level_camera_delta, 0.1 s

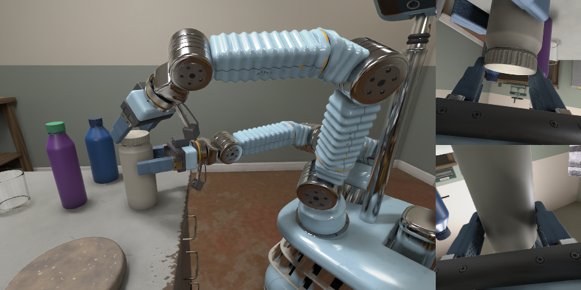R -178 202 455, -90 -1 -44, 44 0 -90, 70. L -190 131 456, -66 64 40, -52 0 -86, 62. Camera 312, 0 34 94, 100 0 0

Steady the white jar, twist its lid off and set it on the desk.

R500501500500500499491 L500500498500478500490
